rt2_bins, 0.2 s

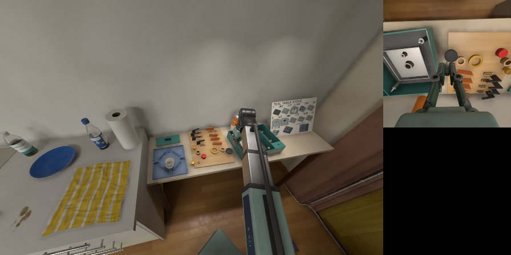R 577 424 140, 0 0 -100, -86 51 0, 10. Base. Camera 10 230 789, 48 53 -70, 74 -67 0

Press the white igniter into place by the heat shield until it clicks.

0 161 110 129 129 129 126 255 128 128 128
